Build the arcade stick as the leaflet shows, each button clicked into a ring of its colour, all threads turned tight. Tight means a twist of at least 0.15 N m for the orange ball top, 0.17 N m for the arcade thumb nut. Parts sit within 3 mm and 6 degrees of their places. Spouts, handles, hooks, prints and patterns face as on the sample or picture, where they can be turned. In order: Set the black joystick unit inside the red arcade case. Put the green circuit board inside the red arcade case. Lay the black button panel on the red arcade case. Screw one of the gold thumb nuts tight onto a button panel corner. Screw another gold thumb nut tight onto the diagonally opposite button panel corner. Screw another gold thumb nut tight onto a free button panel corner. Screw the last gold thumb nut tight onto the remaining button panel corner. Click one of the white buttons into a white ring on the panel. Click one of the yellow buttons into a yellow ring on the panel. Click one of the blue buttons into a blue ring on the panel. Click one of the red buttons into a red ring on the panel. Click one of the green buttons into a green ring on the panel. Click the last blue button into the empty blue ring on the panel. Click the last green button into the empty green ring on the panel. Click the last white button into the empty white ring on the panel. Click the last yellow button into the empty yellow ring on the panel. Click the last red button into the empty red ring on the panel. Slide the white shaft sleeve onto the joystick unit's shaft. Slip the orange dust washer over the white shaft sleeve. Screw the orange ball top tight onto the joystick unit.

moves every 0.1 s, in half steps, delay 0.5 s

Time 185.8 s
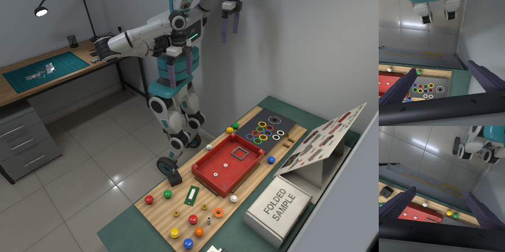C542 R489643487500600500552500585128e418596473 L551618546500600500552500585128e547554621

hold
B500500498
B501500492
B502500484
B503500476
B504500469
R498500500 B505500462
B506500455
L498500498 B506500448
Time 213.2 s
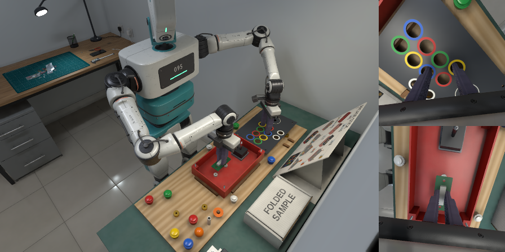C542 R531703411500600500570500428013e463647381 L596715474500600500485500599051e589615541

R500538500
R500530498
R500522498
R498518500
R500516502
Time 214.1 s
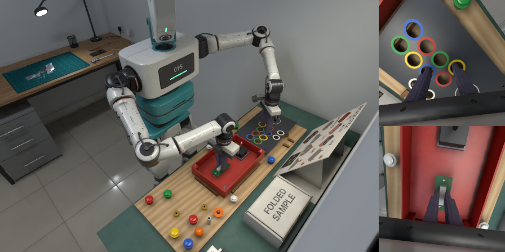C542 R531714411500600500570500429013e461652382 L596715474500600500485500599051e589615541

R500500500500500500513
hold
hold
hold
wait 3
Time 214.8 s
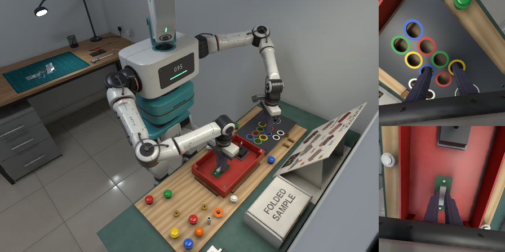C542 R531715411500600500570500429013e461652383 L596715474500600500485500599051e589615541

R500498500
L500492500
L500476500
R500492500 L500448500
R498478498 L500420498
R490462490500496500500 L486412486e494464504
R476448478500486500500 L460426464e498466476
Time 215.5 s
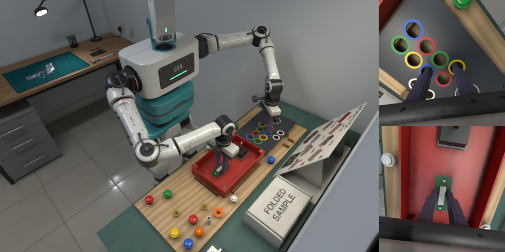C542 R531714411500600500570500429026e461652383 L596715474500600500485500599051e589615542

R458454458500472500510 L440450442e500468448
R442474440500456500500 L429470428
R430492430502448502500 L425480423
R429500428502448502500 L423484423
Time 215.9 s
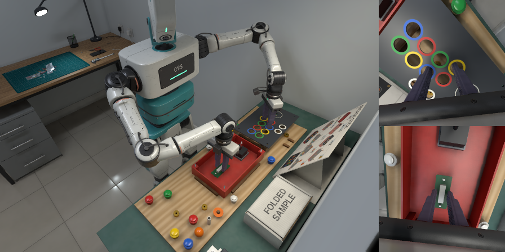C542 R530710410500600500571500429026e461650381 L594700473500600500485500599051e588610544

R428504430500448500500 L423484423
R428504430500448500500 L423484423e481482412
R428504430500450500500 L423482423e475482412
R429504428500450500500 L423482423e469484414
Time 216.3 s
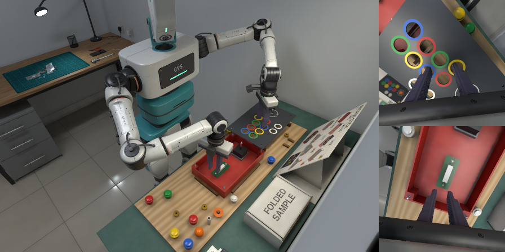C542 R518703398500600500589500453036e447645374 L580692458500600501485499599051e588604530

R429502428500448502500 L423484423
R428502430500448502500 L423482423
R434506434500450500500 L427492427
R440510440500454500500 L430510432
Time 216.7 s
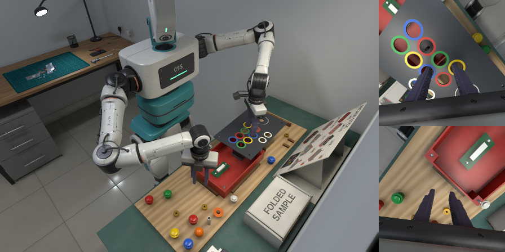C542 R502704382500600500600500490036e428641370 L563689441500600501485499599051e584601510

R456514456500462500500 L448536450
R478520478498472500500 L478566476
R494518492498484500500 L498572496
L502552502
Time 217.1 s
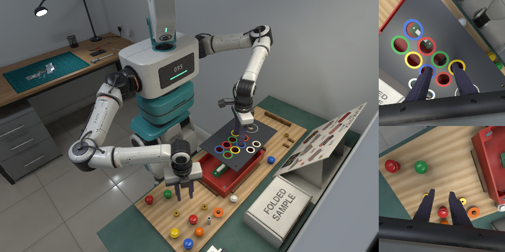C542 R485705365500600501594500533036e412637371 L544686423500600501485499599051e574600491

L500526502e498506496
hold
hold
R500500502
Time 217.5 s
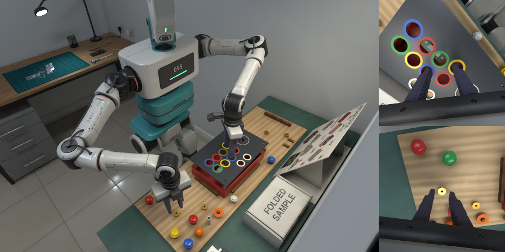C542 R481708360500600500587500549036e407637372 L539699418500600500485500599051e570607482

L502500500
L500502502
L500506502
L500508504
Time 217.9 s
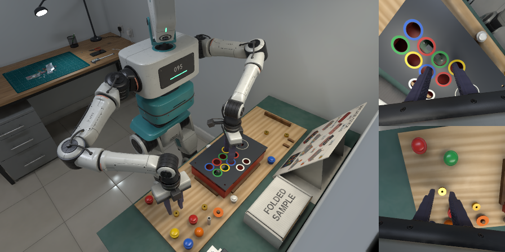C542 R481708360500600500587500549036e407637372 L539701418500600500485500599051e570608481

L500508504
L500510502
L500510500
L500510500
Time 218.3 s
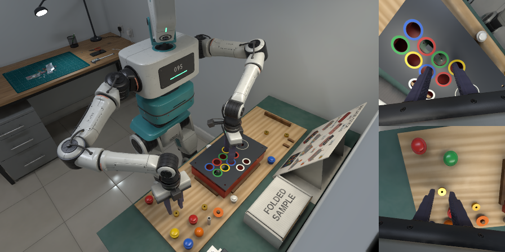C542 R481708361500600500587500549036e407637372 L539703418500600500485500599051e570609481

L500508500
L500510500
L500510500
L500506500
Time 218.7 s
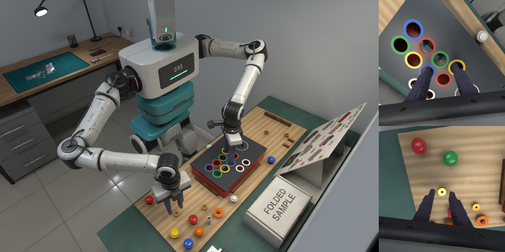C542 R481708361500600500587500549036e407637372 L539705418500600500485500599051e570610481

hold
hold
R502510498 L500500500500502500510
R502522498
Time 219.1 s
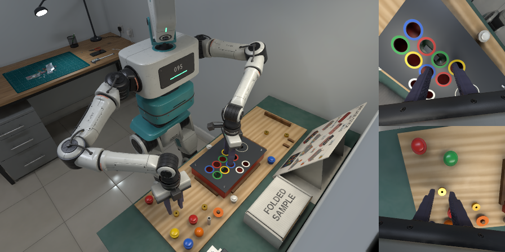C542 R481709360500600500587500549036e407637372 L539707418500600500485500599051e570611481

R502532498 L500500500500500500500
R502536496
R502530498
R500520500 L500498502
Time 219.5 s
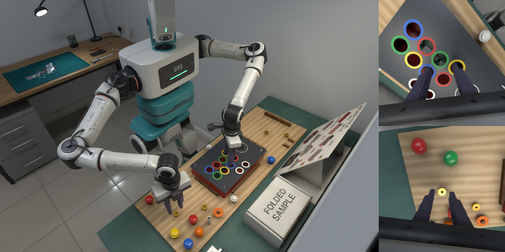C542 R481709360500600500587500549036e407637372 L539707418500600500486500599051e570612481

R500510500 L500484502
R500504500500500500464 L500468500
L502444500
L508428504500496500475
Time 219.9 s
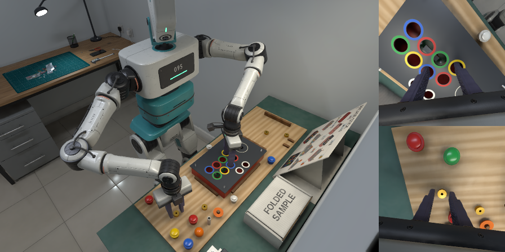C542 R482716360500600500587500549036e408639373 L539707418500600500486500599061e570612481

L532434518500480500500
L560452534500464500500
L578480543500454500500
L586504547502448502500e534492560
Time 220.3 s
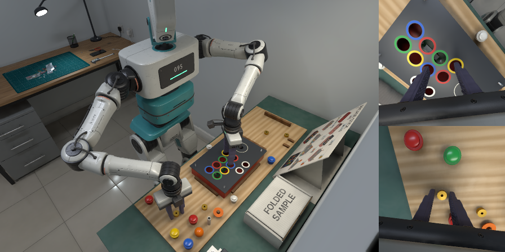C542 R482718360500600500587500549036e408640373 L539698419500600500485500599061e570608482

L588516549502446500500
L588516549500448500500
L588516547500448500500
L590516547502448500500
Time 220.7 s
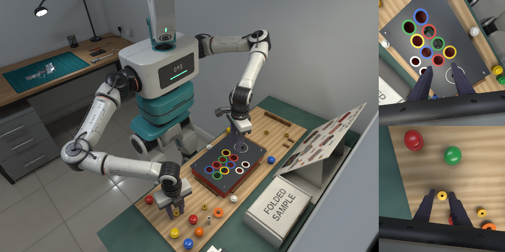C542 R482718360500600500587500549023e408640373 L551690425500600499463501593036e576602493

L590518549502448498500
L588516549500448498500e514502548
L588516549500448500500
L588514547500448500500
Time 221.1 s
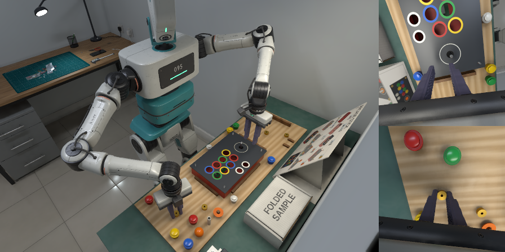C542 R482718360500600500587500549022e408640373 L570693435499600499429500570036e583602506

L588518549500448500500
L588516549500448498500
L588516547500448498500
L586518545500448500500
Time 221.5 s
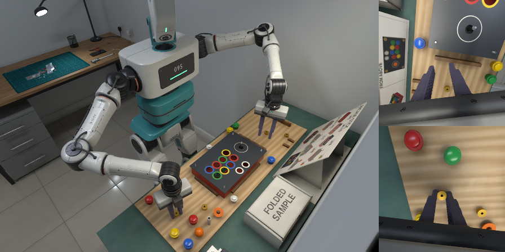C542 R481718360500600500587500549022e408640373 L590697446500600500407500537036e586604517

L576526541502450500500e506532514
L560532532502454498500
L534532520500466498500
L512526506500480498500
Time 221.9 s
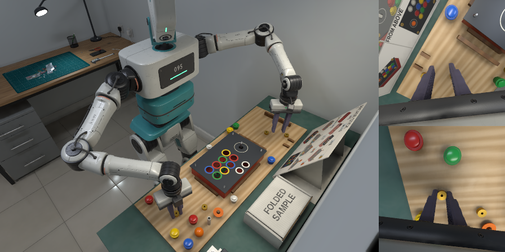C542 R481718360500600500587500549022e408640373 L611701458500600500400500492036e588608525

L502514500500492498500
hold
L500500500500500500500
hold
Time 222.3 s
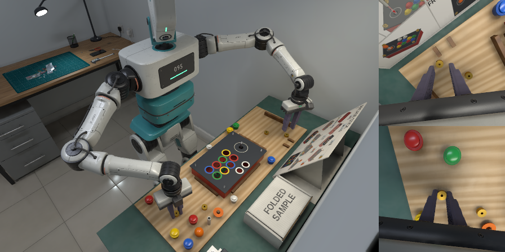C542 R482718360500600500587500549022e408640373 L622707464499600500407499464036e589614527

hold
R500486500 L498510500
R502472502500498500500 L498522500
R506454514500490500500 L500532502
R512444530500480502500 L500536500
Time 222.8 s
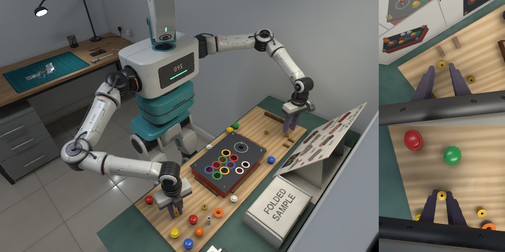C542 R482718360500600500587500549022e408640373 L622709464500600500408500460036e589615526

R522452554500460502500 L500530500
R531466576500444500500 L500520500
R535476586502438500500 L500510500
R535476586502436500500 L500504500500500500464
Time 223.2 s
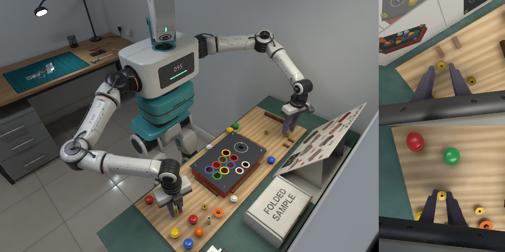C542 R482712361500600500586500552022e408638372 L622713464500600500408500460036e589617525

R535478586502436500500
R535478588502436500500
R535476588500436500500
R535476586500438500500
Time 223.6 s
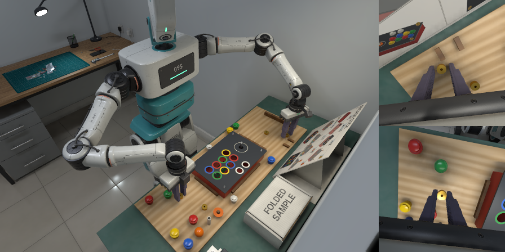C542 R488703376500600500560500580022e413637371 L622718464500600500408500461036e589619524

R531484576502442500500
R526492564502446500500
R516504540502460500500
R508514516500476500500
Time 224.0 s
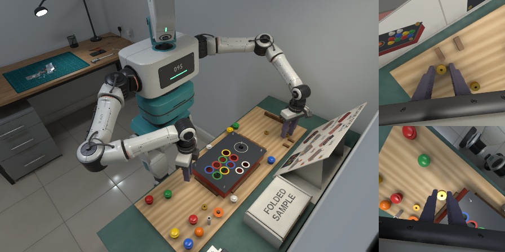C542 R496698396500600500515501599022e426638370 L622718464500600500408500461022e589619524

R502514504500488500500
hold
hold
hold
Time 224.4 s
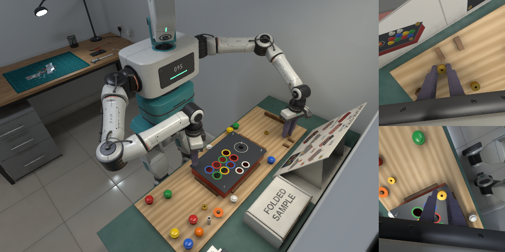C542 R501696409499600500476500597022e438639371 L622718464500600500408500461022e589619524

R502506498 L500486500
R504512498 L496470498500498500500
R502516498 L488456490500488500500
R500516498 L478452482500476500500
R500514498 L466460472500454500500
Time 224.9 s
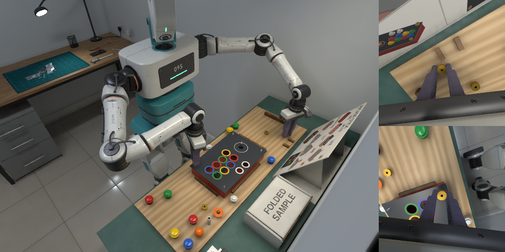C542 R502698410499600500470500596022e439639371 L622718464500600500408500461022e589619524

R500512500 L456470464500434500500e494470480
L450478460500426500500e492470474
R500502500 L448482458500424502500
L446484458500424502500
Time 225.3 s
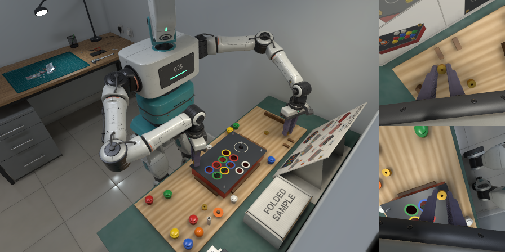C542 R502701409499600500470500596022e438641371 L620711463500600500411500455022e589615526

L446484456500424502500e494494474
L446484456500424500500e494496472
L446484456500424500500
L446482456500424500500
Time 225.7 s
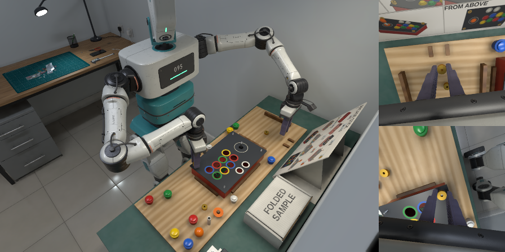C542 R502703409499600500471500596022e438642371 L609704454500600500449500414022e588609520

L446482456500424502500
L446484456500424502500
L446484456500424500500
L448488460500424500500
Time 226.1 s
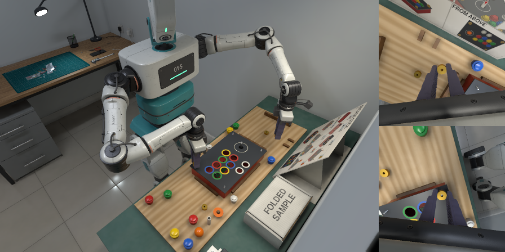C542 R502703409499600500471500596022e438641371 L599701445500600500497500400022e586607514

L456494464500426500500
L472506476500442502500e482490470
L488516490500460502500e490496482
L496514496498478500500e498502494
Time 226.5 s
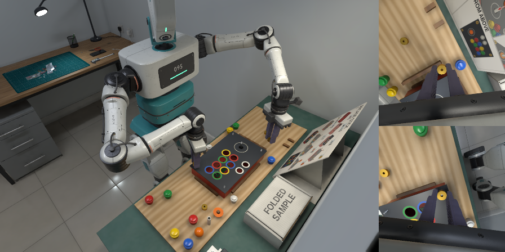C542 R502703409499600500471500596022e438641371 L587697435500600500552500414022e582603504

hold
hold
L502498500500500500500
hold
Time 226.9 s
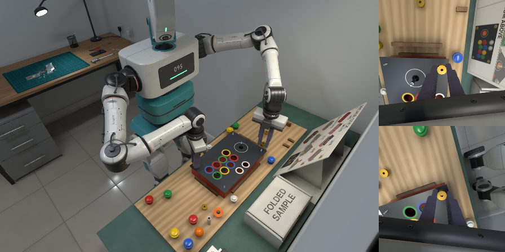C542 R502703409499600500471500596022e438642371 L579697429500600500586501448022e579601498

hold
L502508500
L504514500
L502516500
L500516500
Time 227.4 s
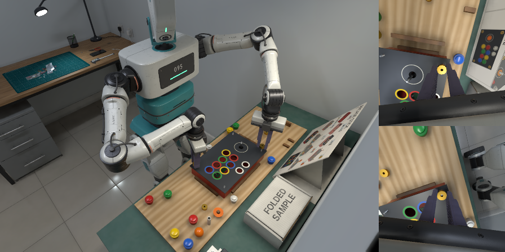C542 R502703409499600500471500596022e438642371 L578698429500600500589500454022e579601498

L500516500
L500514500
L500508500
hold
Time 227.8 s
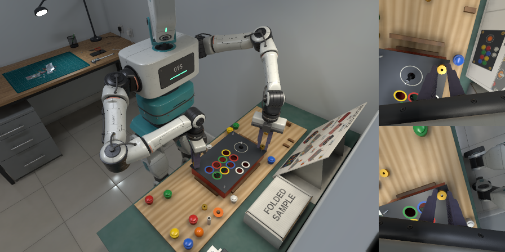C542 R502703409499600500471500596022e438642371 L579700429500600500589500454022e579602497

hold
R500502500500514498500 L502502500500512500500
R500502500500532498500 L502502500500532500500
R500502500500564500500 L502502500500564500500
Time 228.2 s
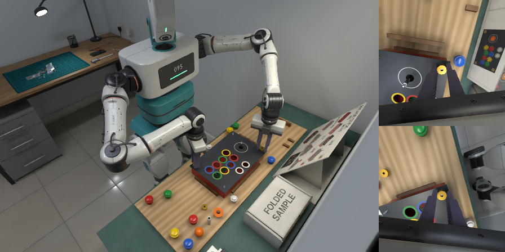C542 R502703409499600500471500596022e438642371 L579703429500600500589500454022e579604497

R500502500500594500500 L502502500500594500500
R500502500500608500500 L502502500500606500500
R500502500500610500500 L502502500500608500500
R500502500500610500500 L502502500500610500500
R500502500502610500500 L502502500500610500500
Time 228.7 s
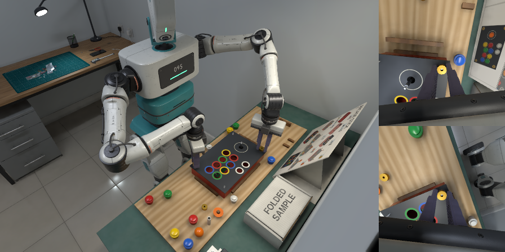C542 R502703409500600500497500600022e438642372 L579703429500600500574500433022e580605497

R500502502502610500500 L502502500500608500500
R502502502500612502500 L502502500500608500500e502506502
R502502502500612500500 L502502500500610500500
R502502502500610500500 L502502500500610500500
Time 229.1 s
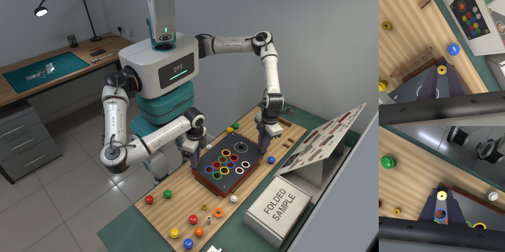C542 R502703409500600500563500578022e437645372 L579703429500600500512500401022e581609499

R502502502500610500500e500494498 L502502500500608500500
R502502502500610500500 L502502500500608500500
R502502502500610500500 L502502500500610500500
R502500500500610500500e500504500 L502502500500610500500
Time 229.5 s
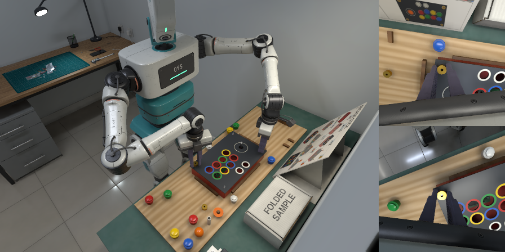C542 R502703409500600500600500505022e437649374 L579703429500600500435500424022e582611499

R502500500500610500500e500486494 L502502500500610500500
R502500500500610500500 L502502500500610500500
R502500500500610500500 L502502500500608500500e502504504
R502500500500610500500e502498500 L502502500500608500500
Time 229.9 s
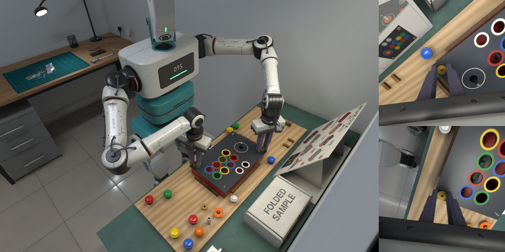C542 R502703409500600500564500423022e437649374 L579703429500600500400500507022e582613500

R502500500500610500500 L502502500500610500500
R502500500500610500500e498504500 L502502500500610500500
R502500500500610500500 L502502500500608500500
R502500500500610500500e502492498 L502502500500608500500
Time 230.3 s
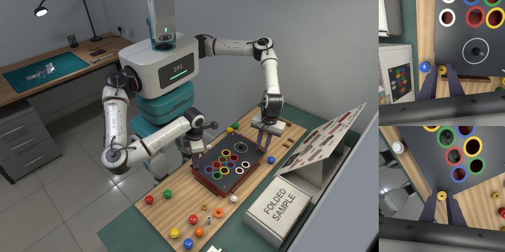C542 R502703409500600500496500400022e437649374 L579703429500600500430500572022e583615500

R502500500500608500500 L502502500500610500500
R502500500500608500500 L502502500500610500500e500500500
R502500500500610500500 L502502500500610500500
R502500500500604502510 L502502500500604500510
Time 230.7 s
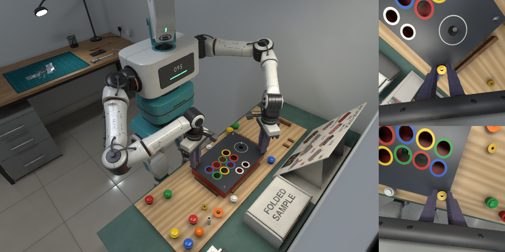C542 R502703410500600500423500436022e437649374 L579703429500600500506500600022e583617501

R502500500500576502509 L502502500500576500509
R502500500500544500500 L502502500500542500500
R502500500500508500500 L502502500500508500500
R500500500500476500500 L500500500500476500500
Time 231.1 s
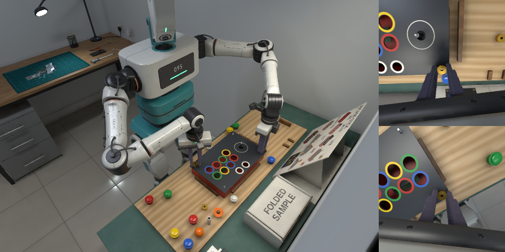C542 R502703410500600500403500523022e437650374 L579703429500600500584500554022e583617501

R498500500500436500500 L498500500500436500500
R498500500500406500500e498478492 L498500500500406500500
R500502500500394500500 L500500500500394500500
R500500498500390500500 L500498498500390500500e498490498
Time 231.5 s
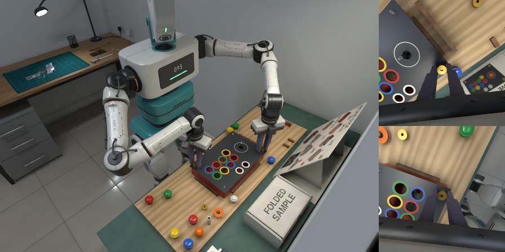C542 R502703410500600500418500558032e438652375 L579703429500600500598500520031e584618502

R500500500500390500500 L500500498500390500500
R500500500500390500500 L500500500500390500500
R500500500502390500500 L500500500500390500500
R500500500502392500500 L500500500500390500500e498490500
